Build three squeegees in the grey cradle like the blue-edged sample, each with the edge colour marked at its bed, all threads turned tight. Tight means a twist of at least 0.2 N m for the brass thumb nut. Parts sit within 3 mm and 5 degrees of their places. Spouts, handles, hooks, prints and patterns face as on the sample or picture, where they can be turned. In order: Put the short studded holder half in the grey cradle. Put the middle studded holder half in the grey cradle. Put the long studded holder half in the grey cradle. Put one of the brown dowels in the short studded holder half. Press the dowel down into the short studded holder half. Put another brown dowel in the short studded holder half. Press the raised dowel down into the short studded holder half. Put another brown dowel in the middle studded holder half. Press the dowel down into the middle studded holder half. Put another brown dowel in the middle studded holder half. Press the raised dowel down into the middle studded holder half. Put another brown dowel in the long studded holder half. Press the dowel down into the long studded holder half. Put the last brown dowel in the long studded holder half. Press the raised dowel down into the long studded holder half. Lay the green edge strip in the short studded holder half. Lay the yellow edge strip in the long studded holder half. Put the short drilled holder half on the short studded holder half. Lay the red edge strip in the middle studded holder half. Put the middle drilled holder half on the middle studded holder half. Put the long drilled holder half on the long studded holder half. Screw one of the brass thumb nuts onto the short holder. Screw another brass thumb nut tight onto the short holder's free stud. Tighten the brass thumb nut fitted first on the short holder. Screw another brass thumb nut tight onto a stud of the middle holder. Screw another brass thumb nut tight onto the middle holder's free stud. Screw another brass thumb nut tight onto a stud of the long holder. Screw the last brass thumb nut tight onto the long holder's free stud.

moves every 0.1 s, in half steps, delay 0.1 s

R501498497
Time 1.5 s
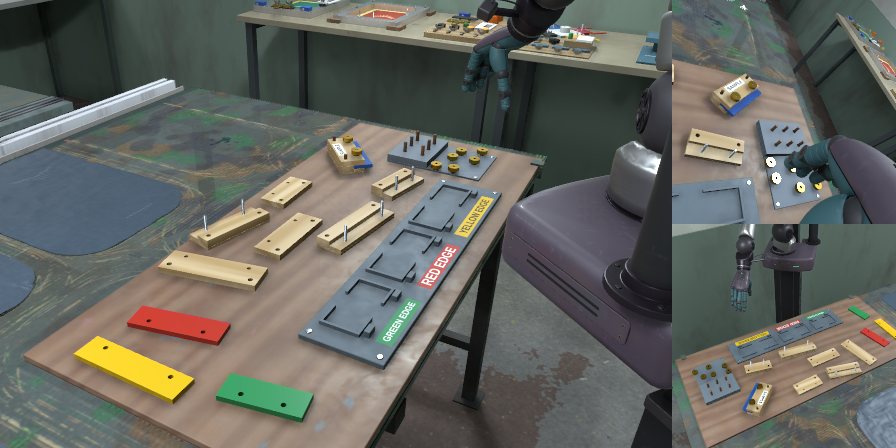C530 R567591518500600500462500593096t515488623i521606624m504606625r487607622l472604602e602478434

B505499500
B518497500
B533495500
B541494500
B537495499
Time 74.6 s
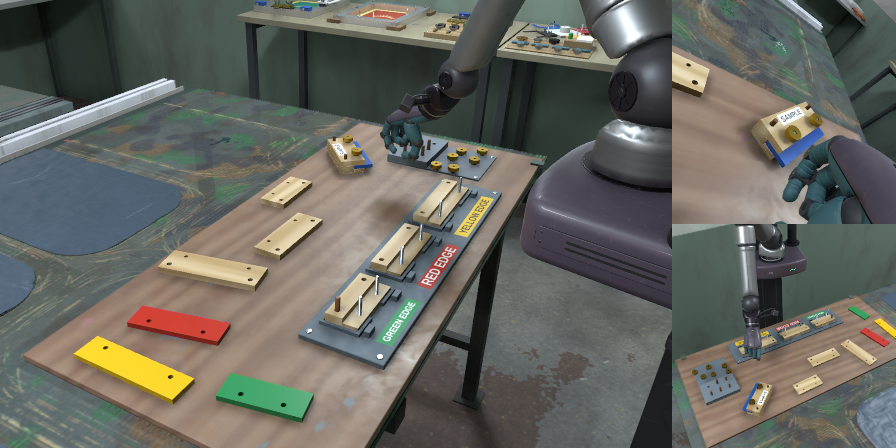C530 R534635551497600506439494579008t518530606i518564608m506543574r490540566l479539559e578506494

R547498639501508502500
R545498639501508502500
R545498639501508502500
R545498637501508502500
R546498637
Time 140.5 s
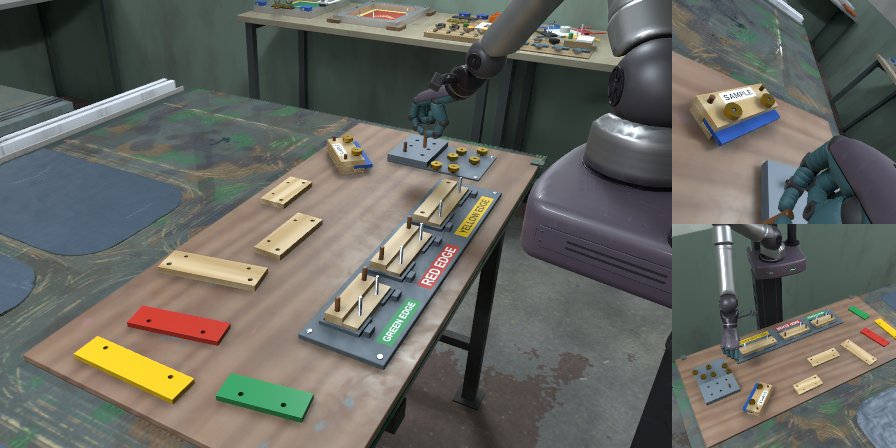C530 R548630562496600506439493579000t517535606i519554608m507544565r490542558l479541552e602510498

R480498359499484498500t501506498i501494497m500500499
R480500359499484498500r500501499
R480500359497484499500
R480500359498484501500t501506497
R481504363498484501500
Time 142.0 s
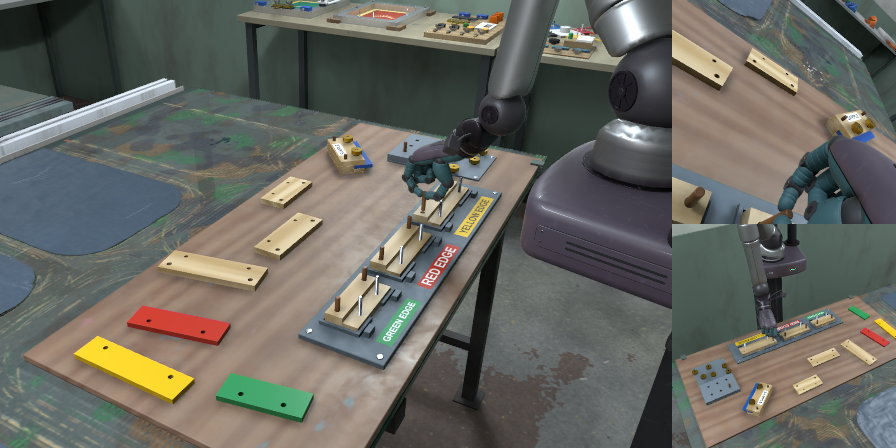C530 R541639509495600504425493566000t518535606i519554608m507545563r490543556l478542551e579503492

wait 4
R502500499504500500500
R501502497511500500500
R500506496513500499500
R500506496511500500500
R502506499
R503506501
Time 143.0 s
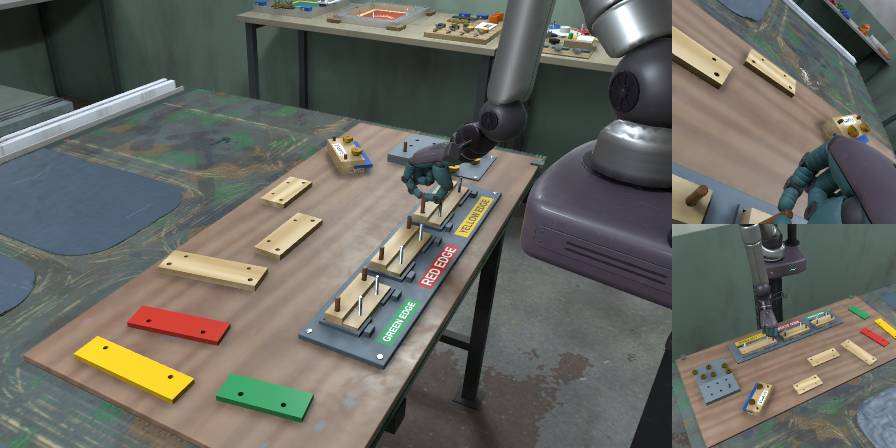C530 R540640509495599510425490565000t518535606i519554608m507545563r490543556l478542551e576504492

R503506501
R500506500
hold
R499504498
hold
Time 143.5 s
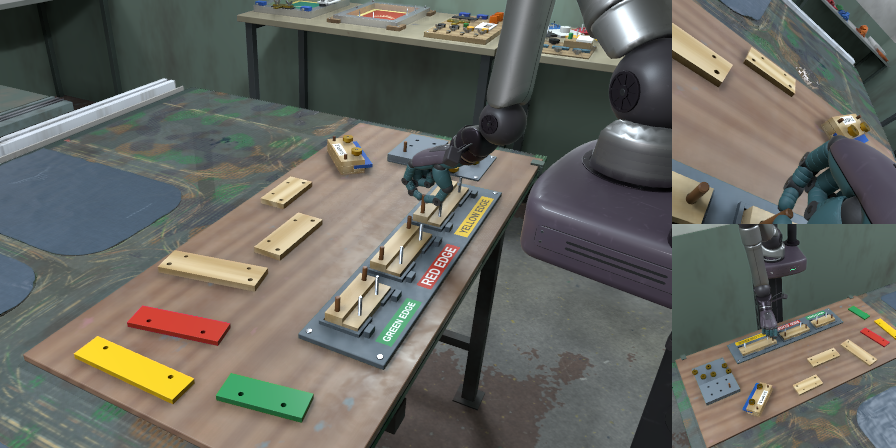C530 R540641509495599511425489565000t518535606i519554608m507545563r490543556l478542551e575506493

hold
R502502499
hold
R502498499
Rt501505498i501493496
hold
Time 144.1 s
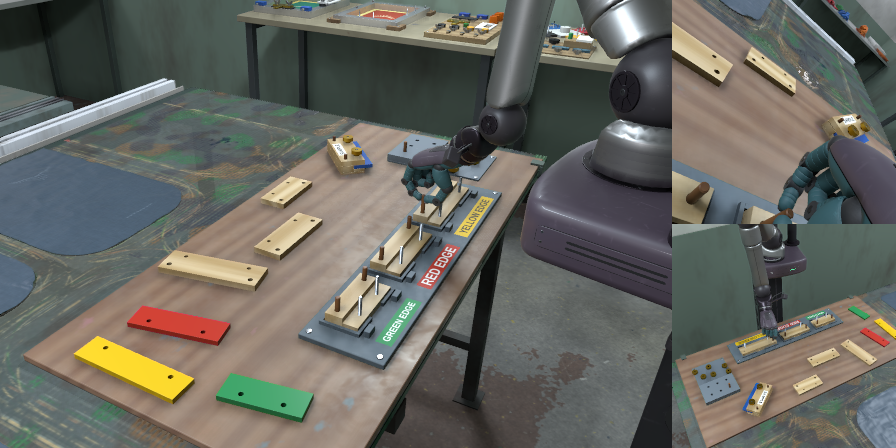C530 R540641509495599511425489565000t518535606i519554608m507545563r490543556l478542551e575506493

hold
Ri501494496
R501500497t500502499i500498498
Rt500499500i500501500
R502502499t500497500i500503500
Rt500495501i499505500
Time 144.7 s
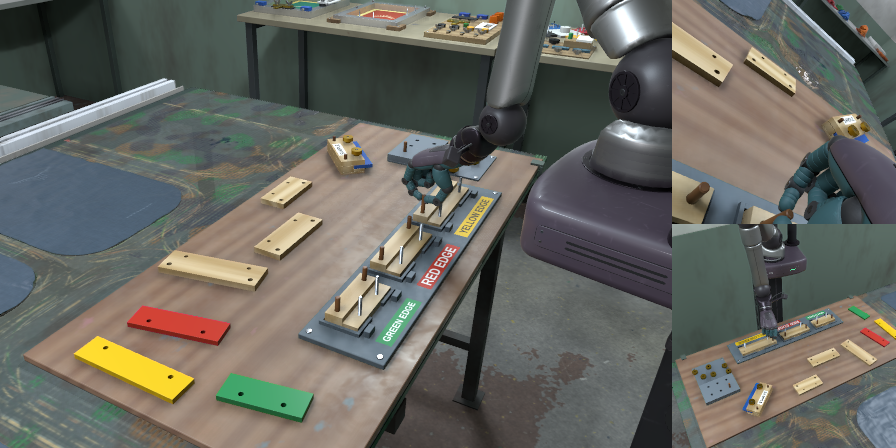C530 R540641509495599511425489565000t518535606i519554608m507545563r490543556l478542551e575506493

Rt500493502i499510500m500499504r500498503l500499501
Rt500498500i499508500m500499506r500497504l501497503
Ri500504500m500500506r500498506l501498505
Rm499500506r500500504l500499503
R499498498m499500505r500500503l500500502
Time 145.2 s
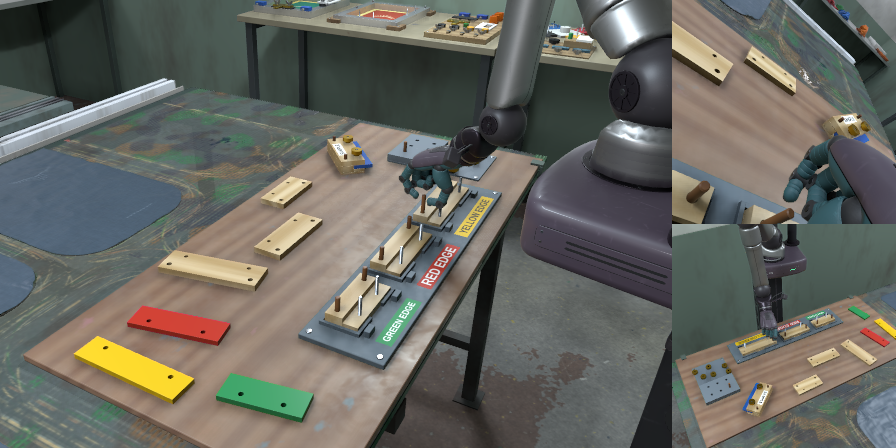C530 R540642509495599511425489565010t517529607i518564608m507544568r490540560l479539554e575506493

R499496498m500499504r500500502l500500502
R499482498m500500502r500500502
R500466500m500500501r500500502l500500502
R494466507r500500502l500500502
R485478515
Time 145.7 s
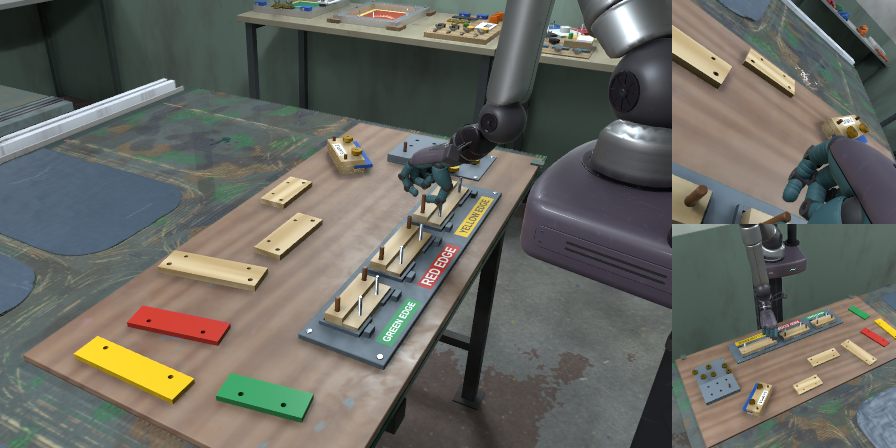C530 R540640509495599511425489565008t518530606i518564608m506544574r490541564l478539558e576504492

R484494518
R488506512
R495510504
R500512500
R502514499
